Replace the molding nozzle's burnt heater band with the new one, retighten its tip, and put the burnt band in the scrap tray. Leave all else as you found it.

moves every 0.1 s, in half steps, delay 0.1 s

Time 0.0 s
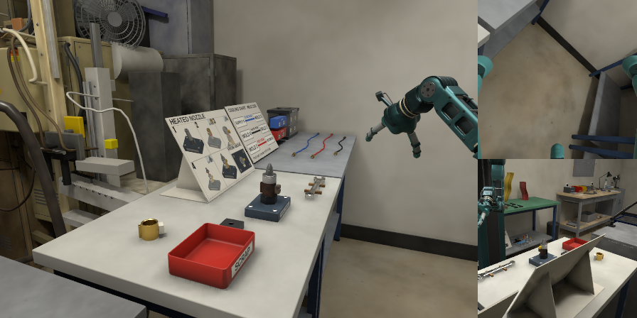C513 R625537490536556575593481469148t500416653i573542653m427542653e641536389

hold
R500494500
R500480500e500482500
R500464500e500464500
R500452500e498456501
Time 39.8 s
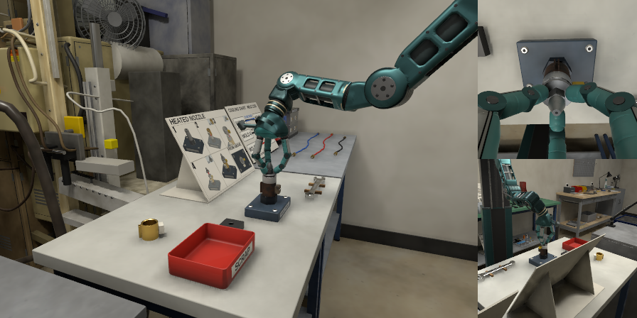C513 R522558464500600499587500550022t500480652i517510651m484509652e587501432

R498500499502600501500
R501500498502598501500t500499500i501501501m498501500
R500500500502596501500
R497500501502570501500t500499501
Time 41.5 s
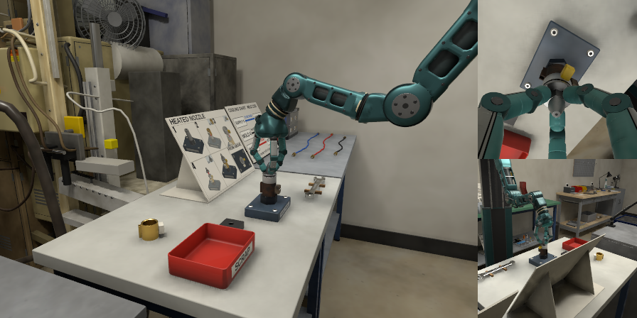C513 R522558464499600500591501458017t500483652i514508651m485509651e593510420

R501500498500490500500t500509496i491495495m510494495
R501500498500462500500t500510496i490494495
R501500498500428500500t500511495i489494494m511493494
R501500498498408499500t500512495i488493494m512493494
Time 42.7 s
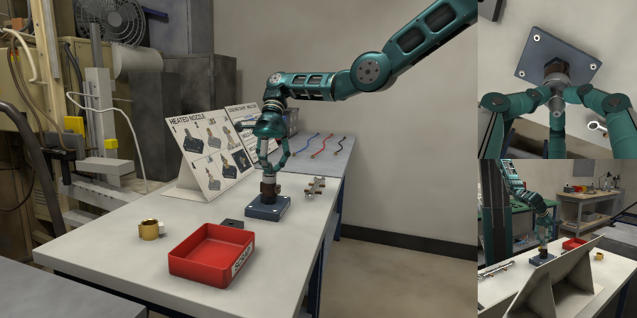C513 R522558464500600500538500593016t500483652i514508651m486508651e580492438

R502500497500460500500
hold
hold
R502500497500506500500t500511495i487492493m512492493
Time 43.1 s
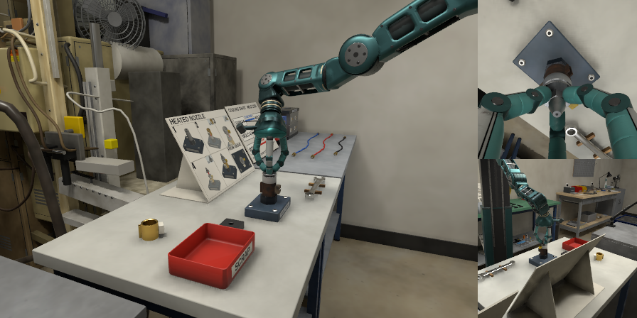C513 R522557464500600500513500599016t500483652i514508651m486508651e573482441

R502500497500518500500t500505498i494496497m506496497
R503500499501550498500t500499500i499500500m499500500
R502500501501582498500t500498500i501500500m499501500
R502500501500598500500t500497500i501501500m498501500
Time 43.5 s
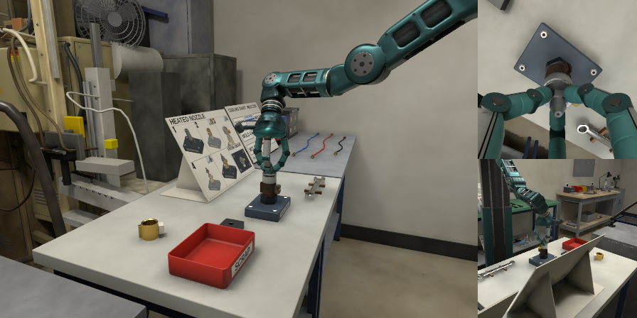C513 R522557464501600500537500593017t500483652i515509652m486508651e577488439

R503500499499600502500t500497500i502501499m497501500
R501500498502600501500m498501500
R500500500502602501500
R498500499502600501500
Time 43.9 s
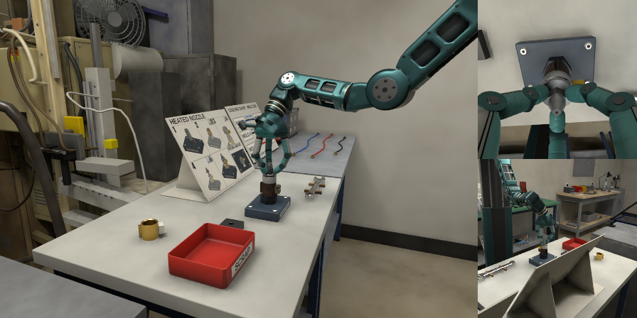C513 R522557464501600499589500545023t500480652i517510651m483510651e587502431

R500500500502598501500
R500500500502598501500
R500500500502592501500t500499500
R498500499502558501500i500500501
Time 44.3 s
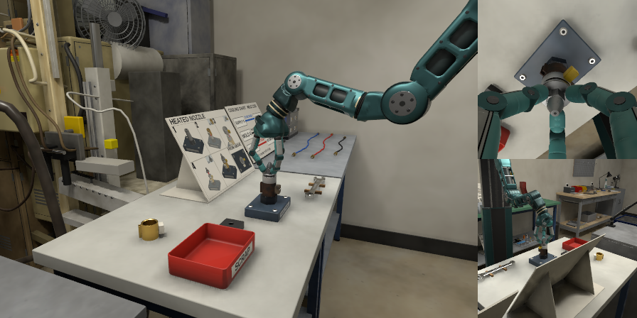C513 R522557464500600499597500474023t500480652i517510651m483510651e592509423

hold
Ri501500501
R500500500500500500500i501501500m499501501
hold
Rt500502500i498499500m500500501
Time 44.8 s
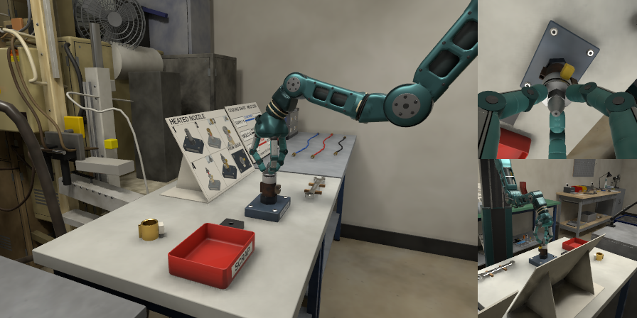C513 R522557464499600500591501458024t500479652i518510652m483510652e593510420

Rt500504501i497498501m503498501
Rt500504500
Rt500499500i496498500m504497500
Rt500499500m505497500
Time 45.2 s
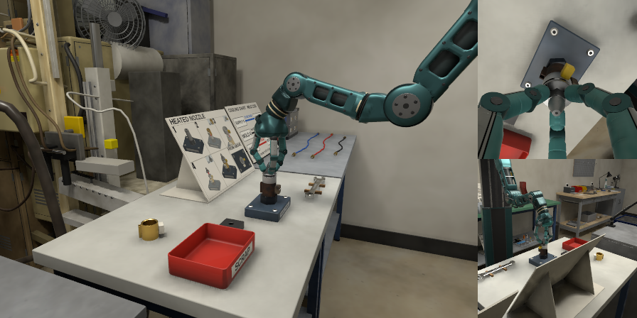C513 R522557464499600500591501458020t500481653i515509653m485509653e593510420

Rt500505498i496498498m504498498
R500502500t500510496i490494494m510494494
R500502500500494500500t500514494i484491491m515491491
R500502500500482500500t500514494i483490490m516491490
R500500500500452500500
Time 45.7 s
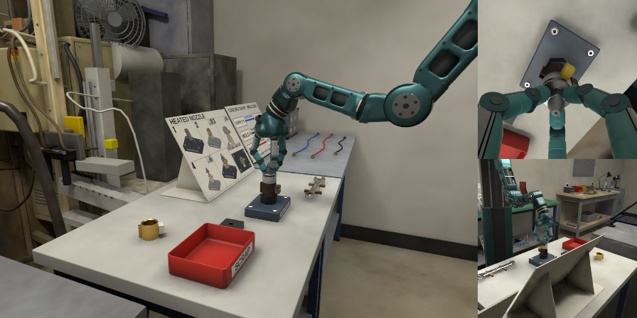C513 R522557464499600500592501461016t500482652i514508652m487508652e593510420

R500500500498420499500
R499500502498404499500t500514494i484491491m513492493
R499500502500402500500
R500500500499402502500
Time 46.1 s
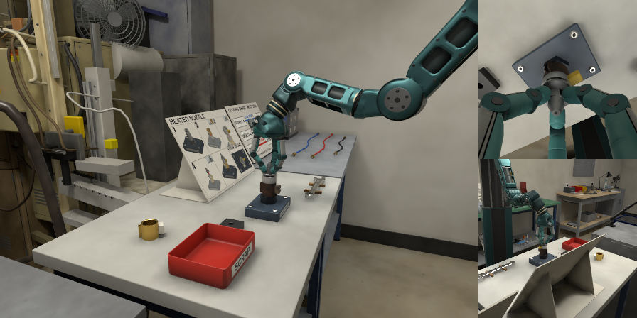C513 R522557464500600500598500518014t500483652i513508652m488507651e591507425

R500500500499402502500
R500500500500402500500
R498500499500404500500
R499500497498410499500
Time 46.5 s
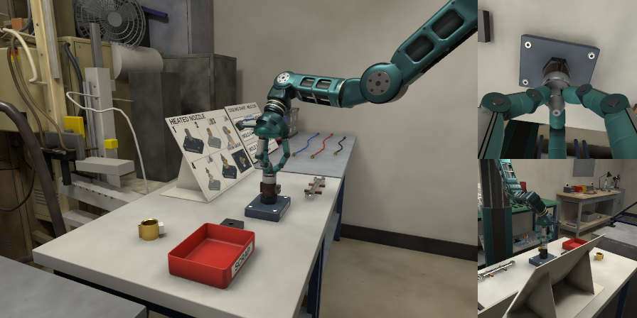C513 R522557464500600500562500578014t500483652i513508652m488507651e584498434

R499500497498416499500
R499500497498438499500
R499500497500470500500
hold
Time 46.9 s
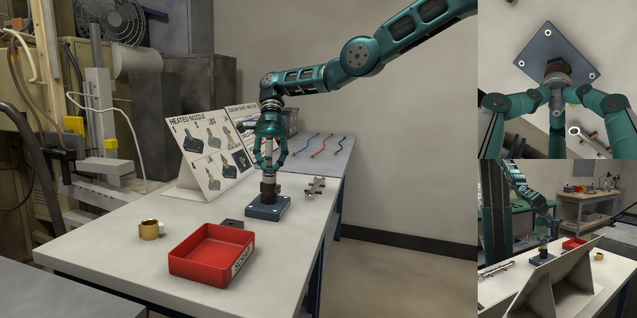C513 R522557464500600499515501599014t500484652i513508652m488507652e574483441

hold
R502500497500506500500t500509495i488493493m511495494
R502500497500518500500t500503499i496498498m504498499
R501500498501550498500t500499500i501500500m499500500
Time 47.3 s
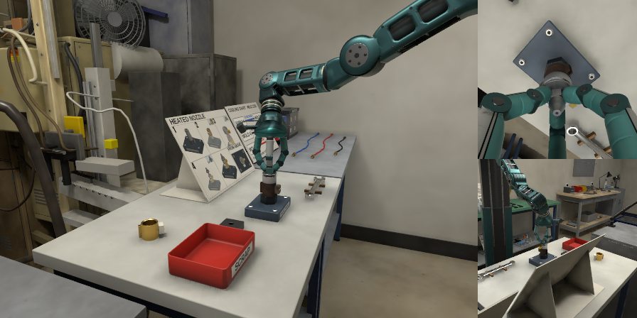C513 R522557464500600499516501599014t500484652i514508652m488507652e574483441

R501502498501582498500t500499500m499501500
R501502498502598501500t500498500i501501500m499501500
R501502498502600501500t500498499i501501499m499501499
R500502500500602500500t500497499i502501499m498501499
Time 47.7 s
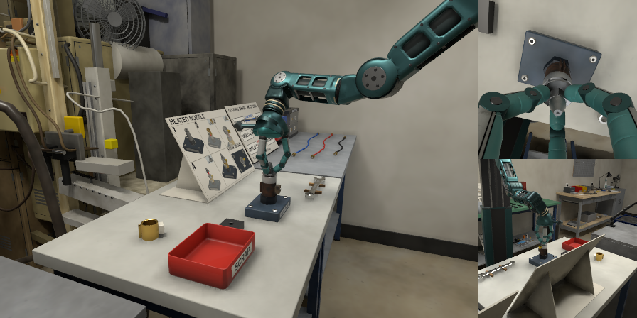C513 R522557464501600500567500574020t500481652i517510653m485509652e582496435

R500502500499602502500t500497499
R500500500501600503500t500499500
R500500500502598501500m498501500
R498500499503598499500i501501501
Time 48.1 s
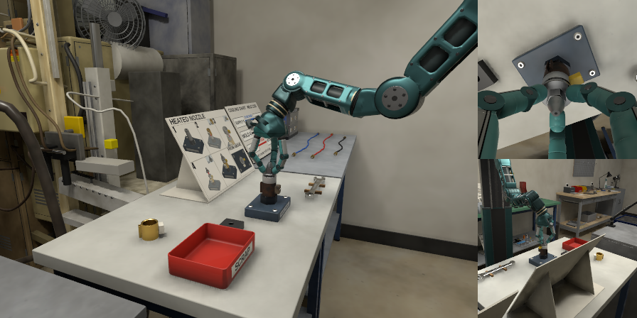C513 R522557464500600499600500509024t500479652i517510651m483510651e591506427

R498500499502592501500
R498500499502558501500
Rm499500501
Rt500499501
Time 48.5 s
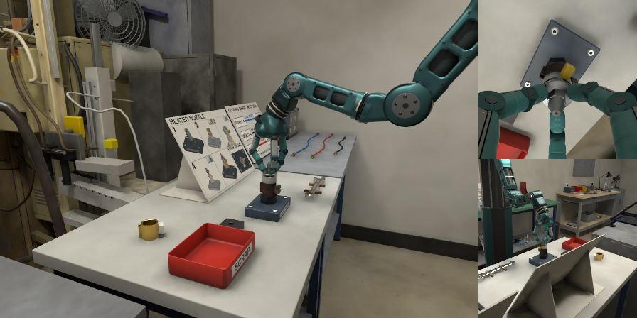C513 R522557464499600500591501458025t500479652i519511652m482510651e593510420

hold
Rt500501500i498499500m502499500
Rt500505500i496498500m504498500
Ri498499500m502499500
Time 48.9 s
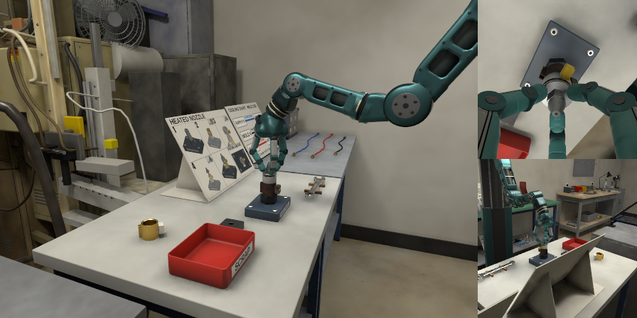C513 R522557464499600500591500458025t500479652i518511653m482510653e593510420

R500500500t500505500i500500499m500500499
Rt500502499i495497498m505497498
Rt500505497i491495496m508495496
Rt500506496i491495496m509495496
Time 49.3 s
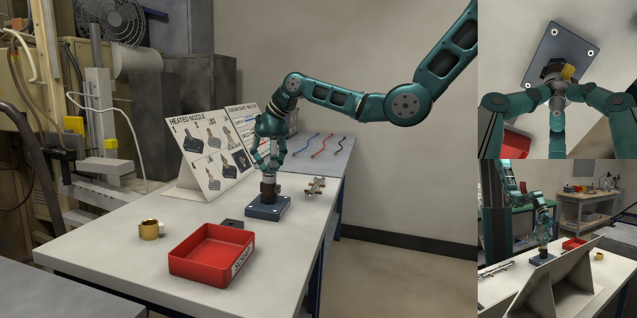C513 R522557464499600500591500458019t500482653i516509652m485509652e592510420

Rt500507497i492495496m508495496
Rt500508497i492495496m509495496
Ri491494496m509494496
Rt500509496i490494495m510494495
R501500498500494500500t500510495i489493494m511493494
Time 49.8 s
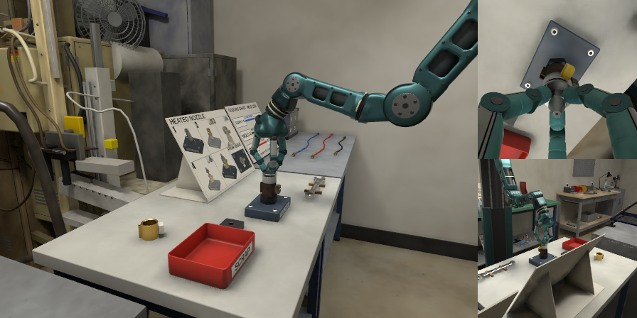C513 R522557464500600500591500458016t500483652i514508651m486508651e592510420

R501500498500482500500t500511495i488493493m512492493
R503500499500450500500t500510496i489493494m511493494
R503500499500420500500t500511495i487492493m513492493
R503500499498404499500t500512494i487492492m513492492
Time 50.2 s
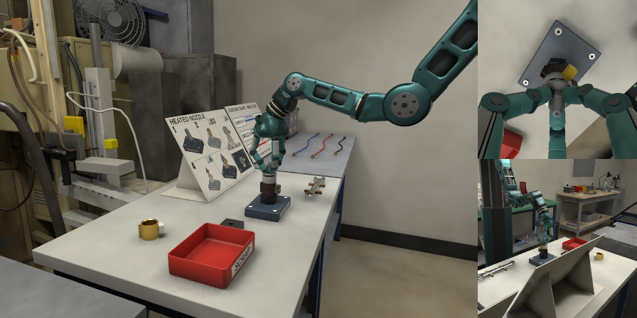C513 R522557464500600500597500474015t500483652i514508651m487508651e593509421

R502500501498400499500i487492492m513492492
R500500500497398501500i487492492
R501500498499398502500
R501500498500398500500
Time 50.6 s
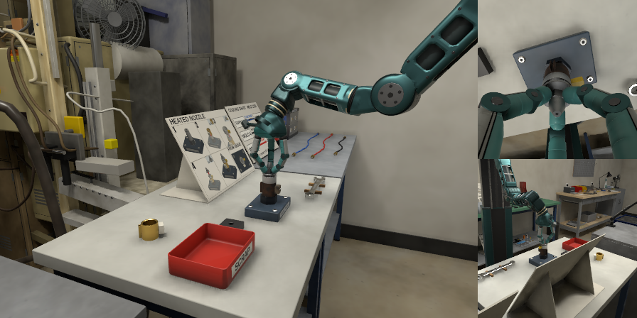C513 R522557464500600500590500544015t500484652i513508651m487508651e588503430

R501498498498406499500
R501498498498442499500t500511495i487491493m512491493
R501498498498478499500t500509496i489492494m510493495
R501498498500496500500t500508496i491493495m508494495
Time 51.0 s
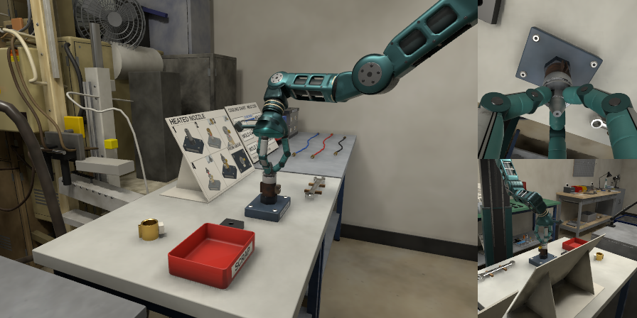C513 R522557464500600500547500588014t500484651i514508651m487507651e580493437

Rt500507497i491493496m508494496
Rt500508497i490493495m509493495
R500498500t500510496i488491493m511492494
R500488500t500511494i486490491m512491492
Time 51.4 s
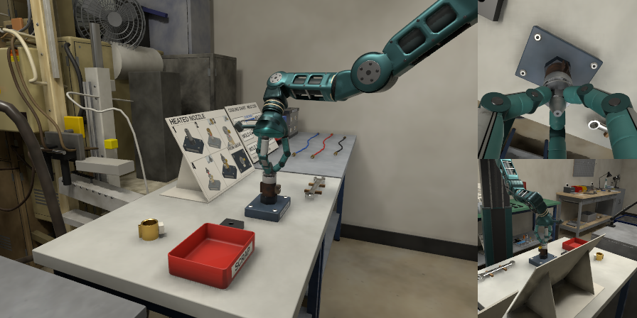C513 R522557464500600500545500589015t500484652i514508652m487507651e580492437

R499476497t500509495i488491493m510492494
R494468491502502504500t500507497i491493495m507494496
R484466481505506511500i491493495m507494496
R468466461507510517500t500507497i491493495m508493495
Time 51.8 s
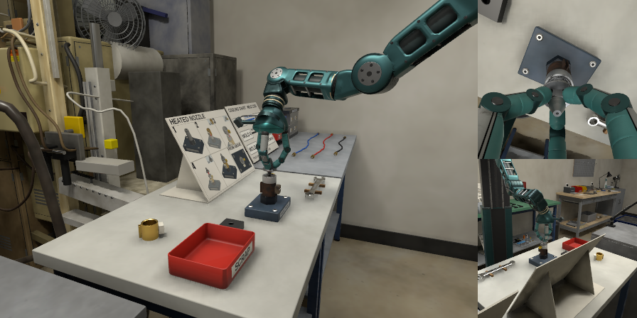C513 R522553463499600500546500589014t500484651i513508651m487507651e581494436

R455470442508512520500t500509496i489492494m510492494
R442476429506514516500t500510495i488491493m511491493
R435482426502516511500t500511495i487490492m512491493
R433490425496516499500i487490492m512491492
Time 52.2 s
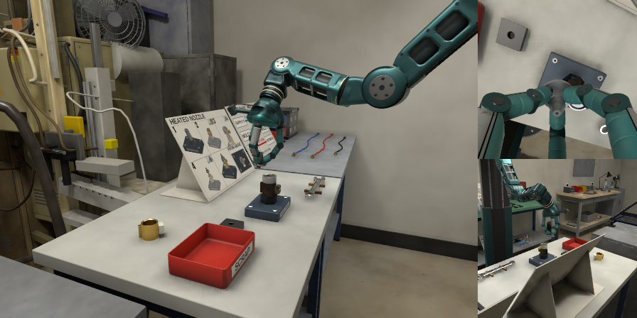C513 R512547452487599506553502585014t500484652i513508651m487507651e583501427

R434496427492516487500i487490492m512491492
R438502435491514482500t500510495i487490492m512491492
R448508445489512480500i487490492m512491493
R471506468494508488500i487490492m512491493
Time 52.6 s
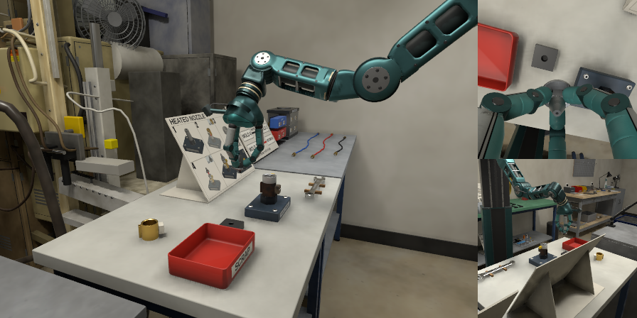C513 R499546436495600502563502578014t500484652i513508651m487507651e573495421

Ri487490492m512491493
Ri487490492m512491493
Ri487490492m512491493
Ri487490492m512491493
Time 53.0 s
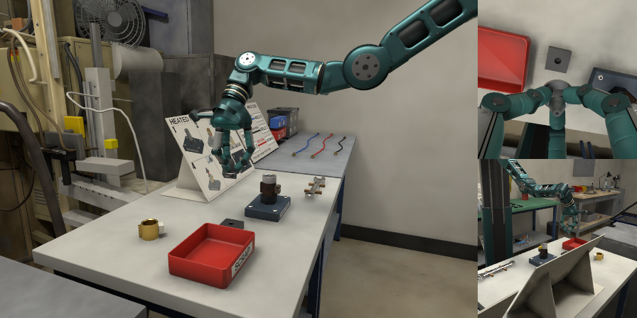C513 R495547432500600500565500576014t500484652i513508651m487507651e568490420

Ri487490492m512490492
Ri487490492m512490492
R497500501i487489492m512490492
Ri487489492m512490493
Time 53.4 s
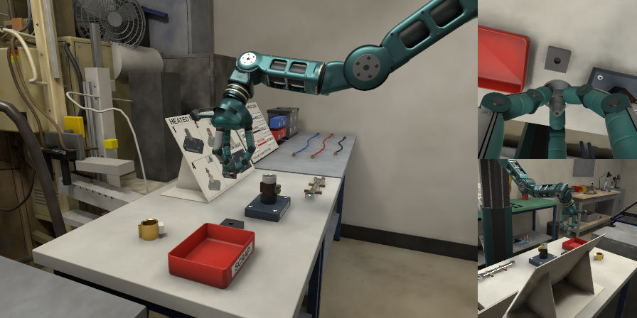C513 R495547432500600500565500576014t500484652i513508651m487507651e568491421

Ri488489492m512490493
Ri488489492m512490492
Ri488489492m512490492
R500504500i488489492m512490492
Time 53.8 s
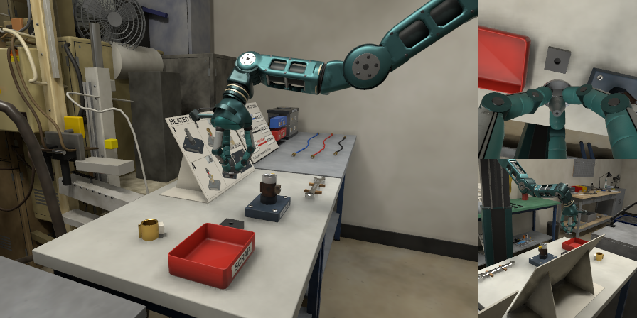C513 R495547432500600500565500576014t500484652i513508651m487507651e568490421

R500514500i488489492m512490492e499514502
R500530500i488489492m512490492e499532502
R502542501i488489492m512490492e499542502
R500548500i488489491m511490492e499540502
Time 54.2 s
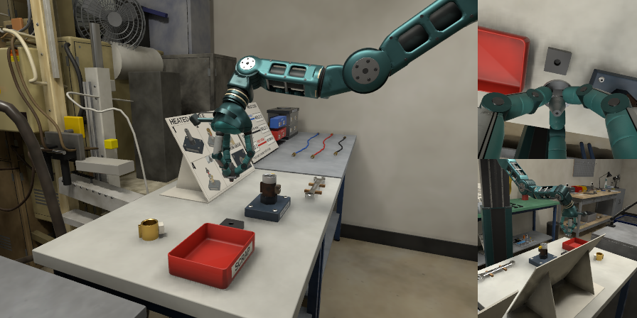C513 R495551432500600500565500576014t500484652i513508651m487507651e568493421

R500546500i488489491m511490492e499538502
R501540498i488489492m511490492e499538502
R500536500i488489492m511490492e499538502
R500538500i488489492m511490492e499540502
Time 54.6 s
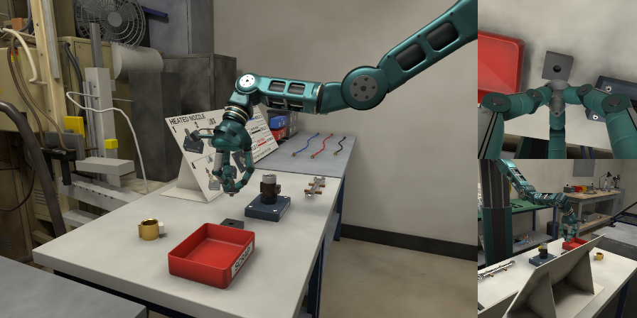C513 R495561432500600500565500576014t500484652i513508651m487507651e568502421

R500540500i488489492m511490493e499540502
R500536500i488489492m511490493e500540500
R500532500i488489492m511490493e500540500
R502522501i488489492m511490493e500536500
